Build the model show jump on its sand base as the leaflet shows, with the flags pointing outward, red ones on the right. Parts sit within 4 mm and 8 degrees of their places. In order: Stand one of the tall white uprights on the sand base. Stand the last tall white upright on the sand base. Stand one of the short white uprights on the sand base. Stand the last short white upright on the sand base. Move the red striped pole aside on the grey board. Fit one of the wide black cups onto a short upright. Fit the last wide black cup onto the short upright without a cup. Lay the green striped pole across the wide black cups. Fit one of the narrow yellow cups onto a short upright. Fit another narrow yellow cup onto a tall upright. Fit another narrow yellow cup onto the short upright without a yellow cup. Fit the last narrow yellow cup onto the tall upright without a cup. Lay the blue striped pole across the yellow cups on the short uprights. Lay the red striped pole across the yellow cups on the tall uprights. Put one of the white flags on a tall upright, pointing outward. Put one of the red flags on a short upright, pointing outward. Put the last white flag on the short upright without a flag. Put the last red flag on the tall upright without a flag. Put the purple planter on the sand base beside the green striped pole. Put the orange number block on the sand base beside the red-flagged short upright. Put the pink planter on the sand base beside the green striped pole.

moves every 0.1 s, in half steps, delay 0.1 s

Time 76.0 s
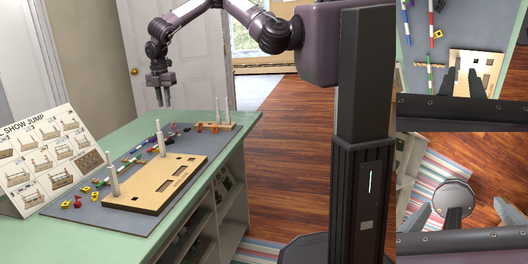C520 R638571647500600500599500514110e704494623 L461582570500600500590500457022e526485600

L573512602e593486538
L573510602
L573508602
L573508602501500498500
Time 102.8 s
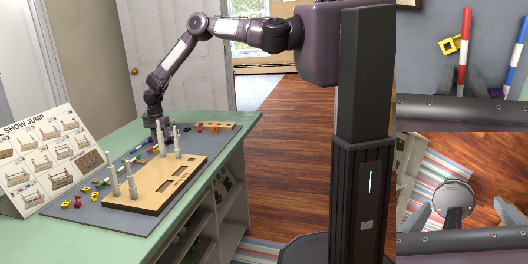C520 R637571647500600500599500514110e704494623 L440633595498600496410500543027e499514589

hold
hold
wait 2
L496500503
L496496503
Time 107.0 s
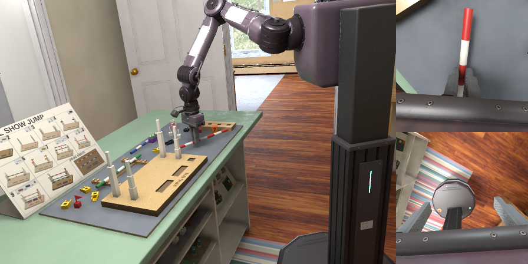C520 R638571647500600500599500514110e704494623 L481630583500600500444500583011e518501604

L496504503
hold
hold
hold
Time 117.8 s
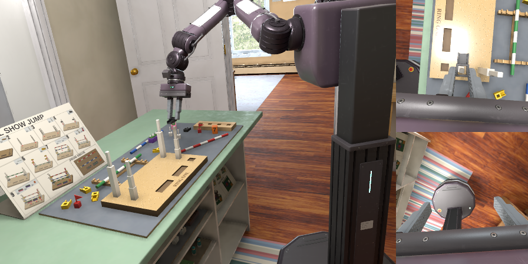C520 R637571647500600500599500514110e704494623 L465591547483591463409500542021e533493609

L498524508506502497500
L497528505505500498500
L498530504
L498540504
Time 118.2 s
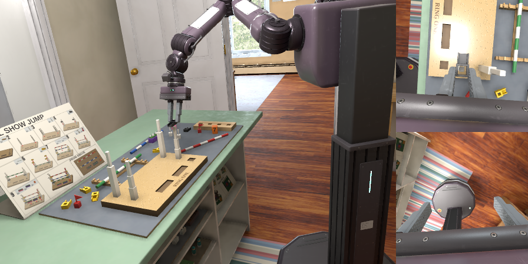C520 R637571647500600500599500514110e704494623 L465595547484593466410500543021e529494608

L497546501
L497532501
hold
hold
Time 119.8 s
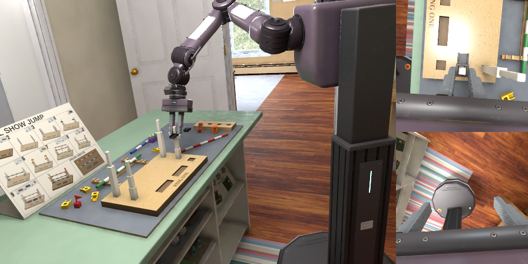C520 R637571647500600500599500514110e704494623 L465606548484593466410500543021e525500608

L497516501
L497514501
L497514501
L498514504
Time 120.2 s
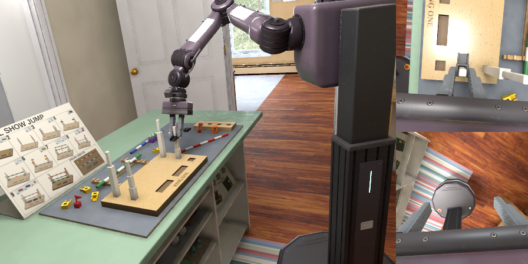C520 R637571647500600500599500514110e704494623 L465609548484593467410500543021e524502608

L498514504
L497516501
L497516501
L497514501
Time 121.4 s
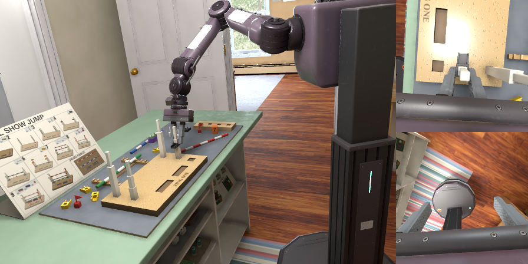C520 R637571647500600500599500514110e704494623 L465616548484593466410500543021e521506608

L498516504
L496514503
L497514501
L497516501
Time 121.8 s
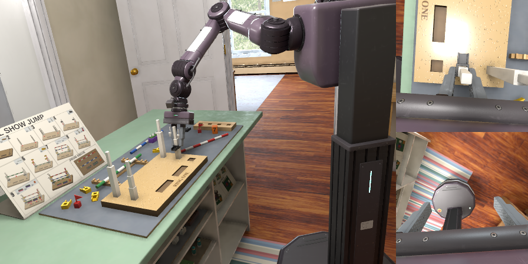C520 R637571647500600500599500514110e704494623 L465618548484593466410500543021e520508608

L498516504
L498504504
hold
hold
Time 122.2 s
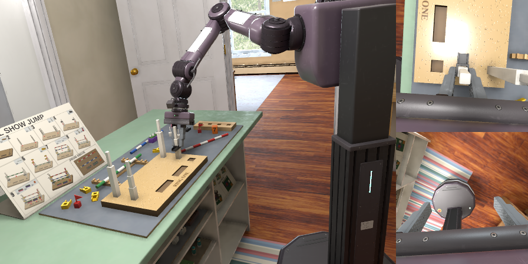C520 R637571647500600500599500514110e704494623 L465618547484593466410500543021e520508608

hold
hold
hold
hold
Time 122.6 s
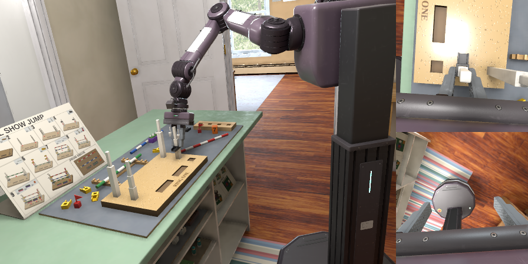C520 R638571647500600500599500514110e704494623 L465618547484593466410500543021e520508608

L498504504501500498513
hold
hold
hold
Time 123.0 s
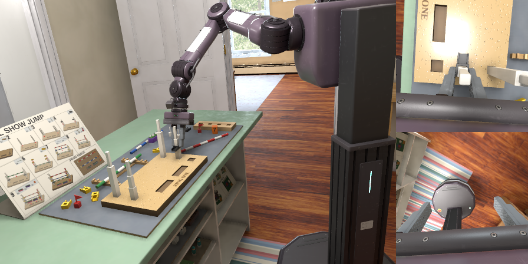C520 R637571647500600500599500514110e704494623 L465618548484593467410500543033e520508608

hold
L497504501
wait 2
L498484504
L499462506500500500503
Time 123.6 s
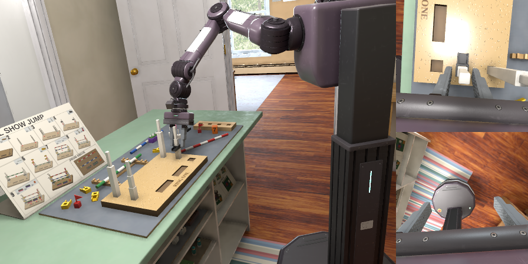C520 R637571647500600500599500514110e704494623 L465618548484593467410500543034e521507608

L506436519500502500500
L516424538
L533450571
L546488598498502499500
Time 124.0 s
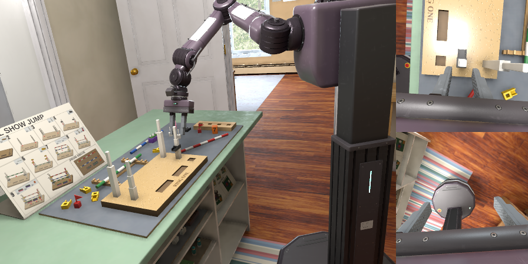C520 R637571647500600500599500514110e704494623 L468603554484593467410500544036e533497611

L547514613
L541524616496502500500
L530526620
L517526622
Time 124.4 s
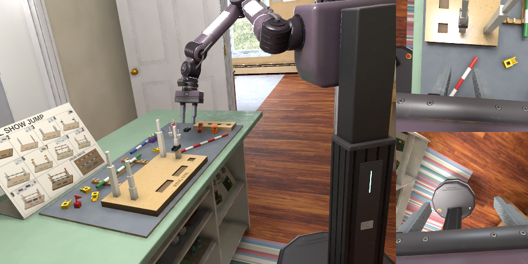C520 R638571647500600500599500514110e704494623 L478606578483592465411500545037e549497616

L505524624500502500500
L494524623
L484524625498502499500
L478522624498502499500
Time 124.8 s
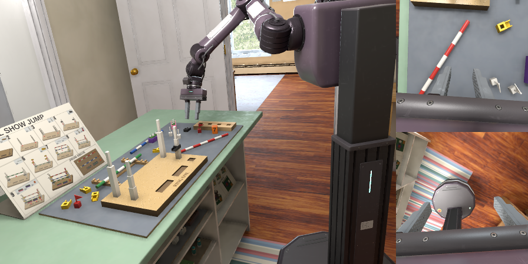C520 R638571647500600500599500514110e704494623 L479610605482592465411500546037e549501617

L473522624499502502500
L471522620
L473530608500502500500
L476542589
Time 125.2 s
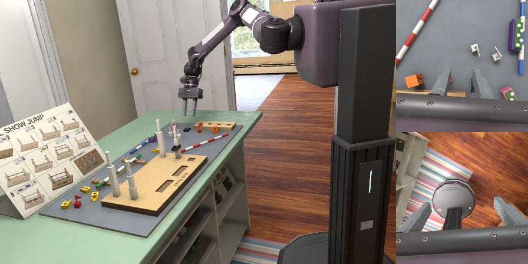C520 R637571647500600500599500514110e704494623 L473614632481591464412501547037e539510618

L486550553502502501500
L494548520
L498532504
L497516501
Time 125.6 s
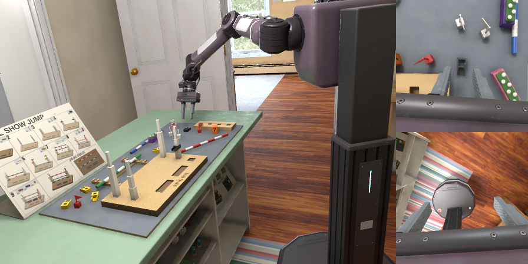C520 R637571647500600500599500514110e704494623 L471622641481591464412501548037e534518618

L496508503
hold
hold
hold
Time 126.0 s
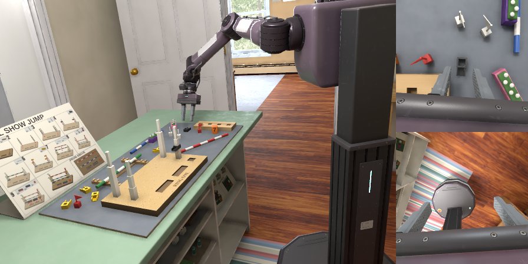C520 R638571647500600500599500514110e704494623 L471624641481591464412500548037e534519618

L496520495
L493534492
L490544488
L489546487
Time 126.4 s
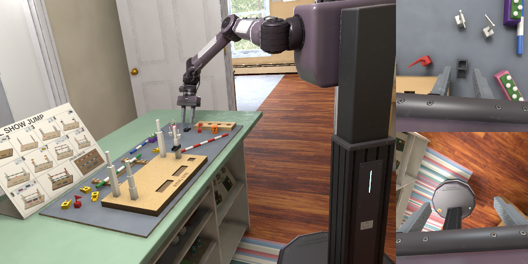C520 R638571647500600500599500514110e704494623 L470628639481591464412500548037e532523617

L490538488
L494524495
L496512500e507506504
hold
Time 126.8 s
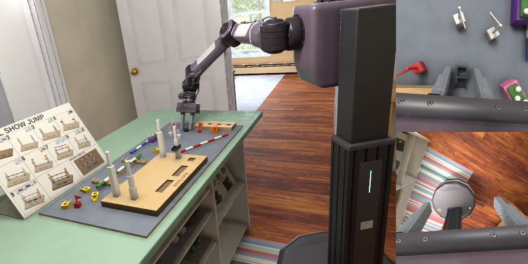C520 R637571647500600500599500514110e704494623 L469634637481591464412500548037e531527617

hold
L499504502498500499476
hold
hold
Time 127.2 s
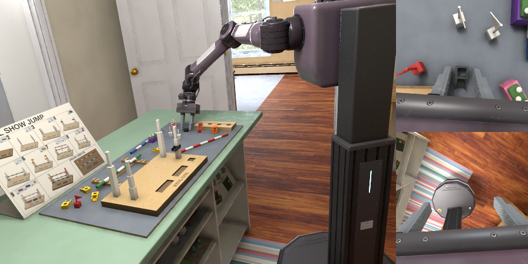C520 R637571647500600500599500514110e704494623 L469634637481591464412500548037e531527617

hold
hold
hold
hold
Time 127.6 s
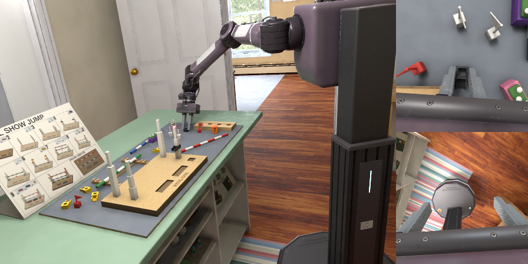C520 R637571647500600500599500514110e704494623 L469634637481591464412501548022e531527617

hold
L496484503
L497460501
L497428496
L496402486500500500500
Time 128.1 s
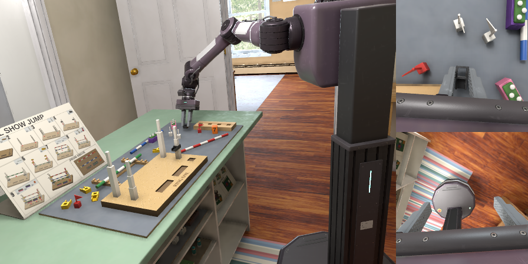C520 R637571647500600500599500514110e704494623 L469625636481591464412500548022e534520618

L492392473
L487394455
L480406435
L475420419498498499500
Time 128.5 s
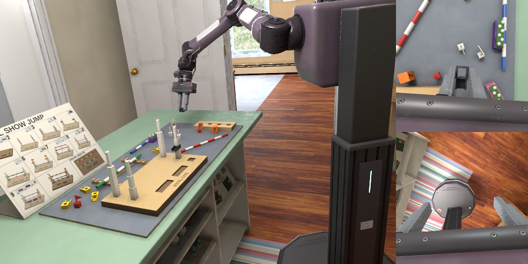C520 R638571647500600500599500514110e704494623 L467601626480592465412500548022e541502616

L473440405
L473456393
L473474389498498499500
L470484385
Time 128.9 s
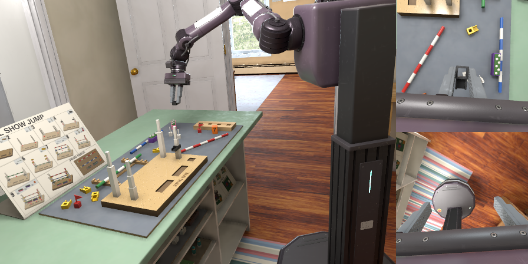C520 R637571647500600500599500514110e704494623 L461590603481592464412500547022e543494613

L469492382
L468494384499498502500
L469496382
L469496382
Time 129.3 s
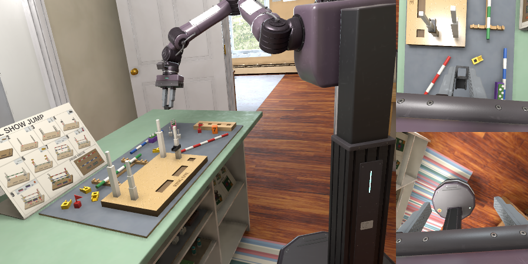C520 R637571647500600500599500514110e704494623 L456588580481591464411500546022e539494612

L471496383
L471494383500498500500
L469494382
L468496384
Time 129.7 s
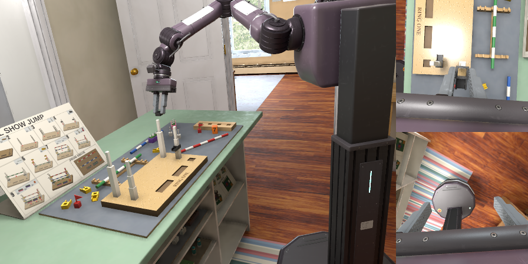C520 R637571647500600500599500514110e704494623 L449586550482592464411500545022e525495606

L468496384498498499500
L469494382
L471494383
L471494383499498502500
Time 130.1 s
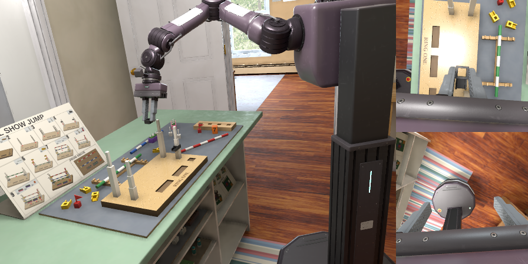C520 R637571647500600500599500514110e704494623 L443584524483592464410501544022e510497594

L469494382
L468494384
L469496382
L470498385500498500500
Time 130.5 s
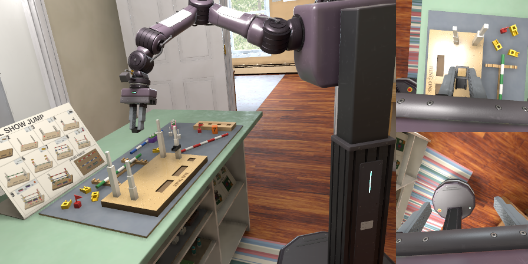C520 R637571647500600500599500514110e704494623 L437582497483591463410500544022e497499577

L473508396
L478524414
L485538451
L493542487
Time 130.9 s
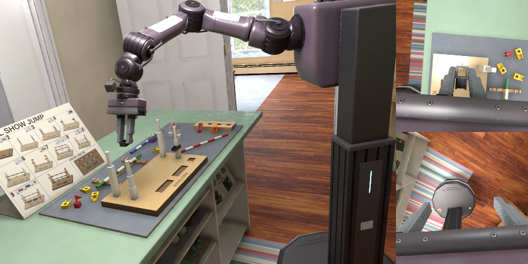C520 R637571647500600500599500514110e704494623 L433586478483592464410501543022e490504561

L496530503
L498518504
hold
L497506501
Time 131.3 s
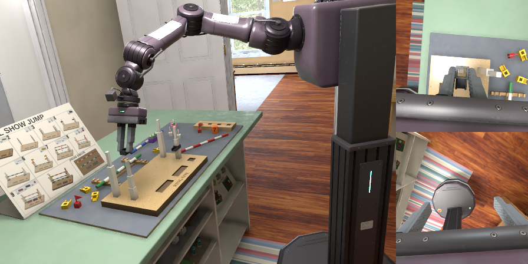C520 R637571647500600500599500514110e704494623 L433590479483591463410500543022e490506561

hold
L498504504
hold
hold
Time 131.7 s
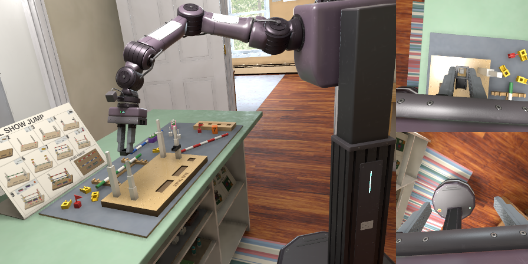C520 R637571647500600500599500514110e704494623 L433590479483591463410500543022e490506561

L497514501
L497524501
L499534502
L496542503
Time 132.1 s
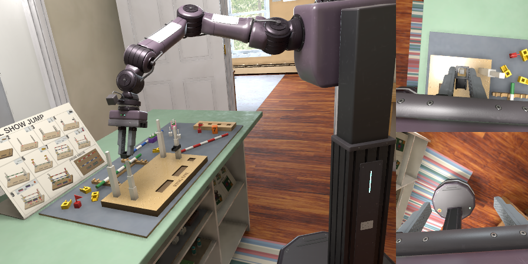C520 R637571647500600500599500514110e704494623 L433594479483591463410500543022e489507560

L496546503
L497546501
L497542501
L498536504
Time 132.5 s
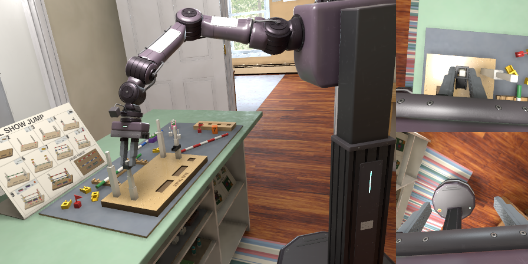C520 R637571647500600500599500514110e704494623 L433604479483591463410500543022e488510558

L499528502
L497522501
L496516503
L497512501
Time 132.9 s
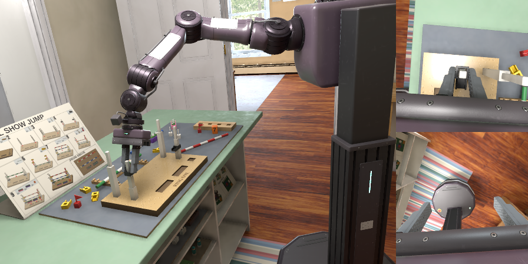C520 R637571647500600500599500514110e704494623 L433608479483591463410500543022e487512557

L499510502
L499510502
L496510503
L497510501
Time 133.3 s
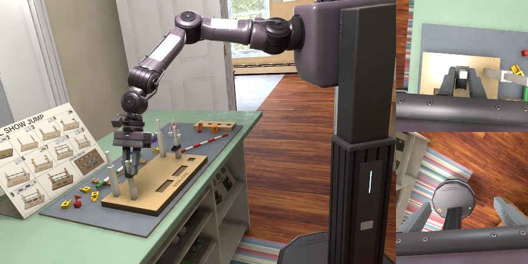C520 R637571647500600500599500514110e704494623 L433609479483591463410500543022e487512556

hold
hold
hold
L496516503
L496530503
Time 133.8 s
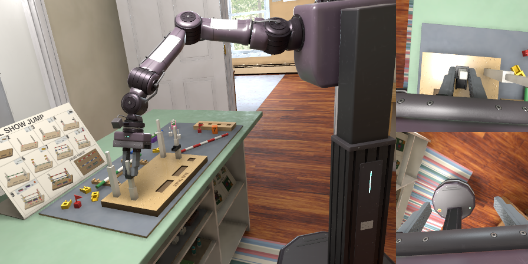C520 R637571647500600500599500514110e704494623 L433610479483591463410500543022e487513556

L496538503
L497536501
L499528502
L498520504
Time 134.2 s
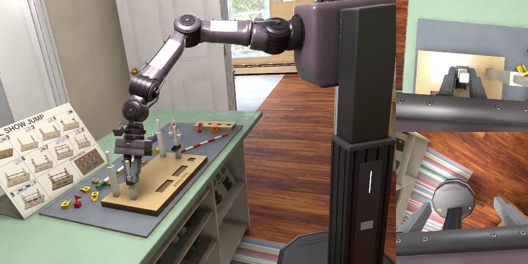C520 R637571647500600500599500514110e704494623 L433617479483591463410500543022e487515553

hold
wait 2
L497506501500500500513
hold
hold
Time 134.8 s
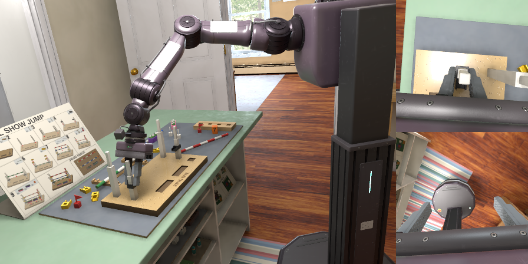C520 R638571647500600500599500514110e704494623 L433618479483591463410500543022e486515553

hold
hold
hold
hold
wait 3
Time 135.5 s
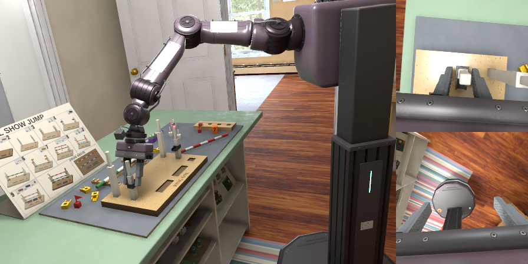C520 R637571647500600500599500514110e704494623 L433619479483591463410500543035e486515553

hold
hold
L497488501
L497472501
L498448504
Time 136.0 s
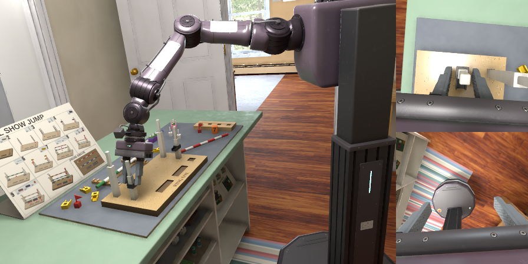C520 R637571647500600500599500514110e704494623 L433615478483591463410500543035e487514554

L498430504
L497416501
L497414501
L497434501
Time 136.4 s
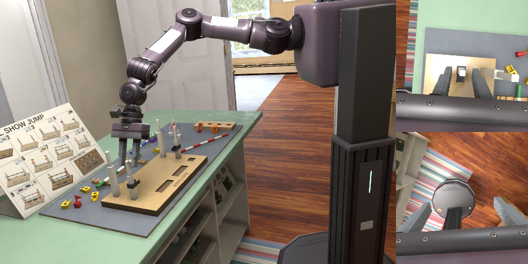C520 R638571647500600500599500514110e704494623 L433597479482591463410500543035e489508560

L497460501
L497484501
hold
hold
